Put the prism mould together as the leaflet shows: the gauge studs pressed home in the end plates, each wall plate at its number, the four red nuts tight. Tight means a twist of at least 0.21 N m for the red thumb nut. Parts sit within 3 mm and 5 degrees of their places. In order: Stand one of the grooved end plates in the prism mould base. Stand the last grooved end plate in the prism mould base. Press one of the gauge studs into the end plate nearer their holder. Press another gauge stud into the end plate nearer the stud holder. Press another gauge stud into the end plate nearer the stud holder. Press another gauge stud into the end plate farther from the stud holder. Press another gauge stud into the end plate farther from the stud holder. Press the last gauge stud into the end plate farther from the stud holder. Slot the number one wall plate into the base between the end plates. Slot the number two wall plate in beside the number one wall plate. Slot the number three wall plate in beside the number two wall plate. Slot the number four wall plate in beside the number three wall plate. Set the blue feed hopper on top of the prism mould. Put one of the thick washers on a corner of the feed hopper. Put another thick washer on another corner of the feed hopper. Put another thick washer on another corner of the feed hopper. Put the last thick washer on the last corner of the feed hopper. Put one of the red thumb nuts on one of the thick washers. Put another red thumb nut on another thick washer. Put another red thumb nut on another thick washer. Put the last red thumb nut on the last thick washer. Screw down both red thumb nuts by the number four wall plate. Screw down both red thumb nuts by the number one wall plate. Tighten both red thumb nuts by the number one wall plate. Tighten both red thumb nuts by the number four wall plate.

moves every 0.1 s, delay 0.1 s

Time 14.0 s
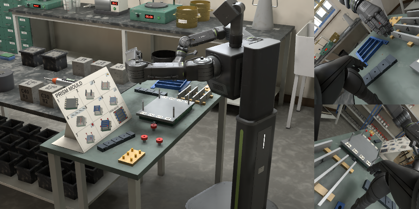C524 R528723852500600500451500413080t513490603i518589604m503590605r489590602l476588586e609664881 L479723839500600500451500413081t513510603i518411604m503410605r489410602l476412586e474677746

Lm502500500r501551474l505547495
Lr502541457l506551471
Lr502522463l504532461
Lr501505481l501508470
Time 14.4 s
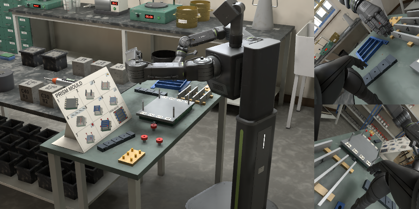C524 R528723852500600500451500413080t513490603i518589604m503590605r489590602l476588586e609664881 L479723839500600500451500413081t513510603i520411604m505410605r491465569l482466571e474677746

Ll500500489
Lr500500496l501499496
Lr500499497
Ri501500500r500489501l500497502 Ll500500499
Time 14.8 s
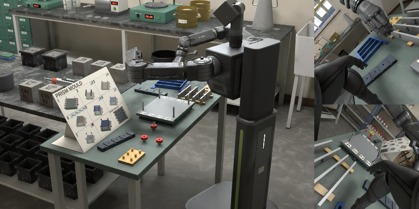C524 R528723852500600500451500413080t513490603i518589604m503590605r489590602l476588586e609664881 L479723839500600500451500413081t513511603i520411604m505410605r492467558l482468552e474677746

Ri502500500m501500500r500467495l501480506 Lr500500499l500500499
Rm502500500r501449473l505453495
Rr502459457l506449471
Rr502479464l504468461
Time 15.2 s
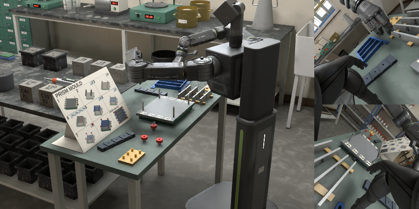C524 R528723852500600500451500413080t513490603i519589604m505590605r490544587l480551588e609664881 L479723839500600500451500413081t513511603i520411604m505410605r492466556l482467550e474677746

Rr501496482l501492473
Rl500501488
Rt500501500i500497501m500499500r500500495l500501495 Lt500499500i500503501m500501500
R495502499t500506501i500491501m500493500 L501504507t500494501i500509501m500507500
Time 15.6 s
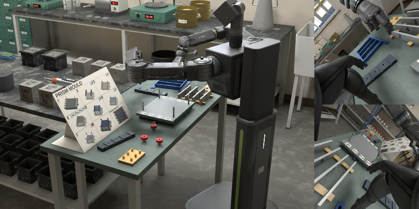C524 R528723852500600500451500413080t513489603i520589604m505590605r492534559l482533552e609664881 L479723839500600500451500413081t513511603i520411604m505410605r492466556l482467550e474677746

R486506498t500512501i500486501m500488500 L499510517t500489501i500514501m500512500
R470512496t500515501i500488500m500488500 L497519533t500485501i500512500m500512500
R455519495i500496500m500489500 L495527548t500488500i500504500m500511500
R444523494t500505500i500496500m500495500 L495529551t500495500i500504500m500505500
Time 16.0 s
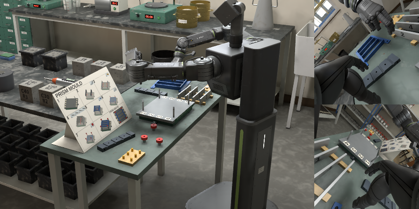C524 R522726851500600500451500413060t513503605i520574605m505577605r492534555l482533550e601667878 L478727846500600500451500413061t513497605i520426605m505423605r492466556l482467550e476680756

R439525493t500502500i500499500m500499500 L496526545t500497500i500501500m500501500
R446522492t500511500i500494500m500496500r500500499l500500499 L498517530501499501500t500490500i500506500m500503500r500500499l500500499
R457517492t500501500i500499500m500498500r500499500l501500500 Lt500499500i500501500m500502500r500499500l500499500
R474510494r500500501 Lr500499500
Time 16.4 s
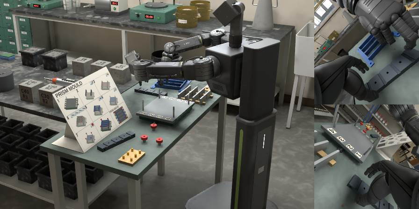C524 R503734849501600499452500413048t513511605i520571606m505572605r492534555l482533550e582675868 L476735860501600499451500413049t513489605i520429606m505427605r492466555l482467549e481684769

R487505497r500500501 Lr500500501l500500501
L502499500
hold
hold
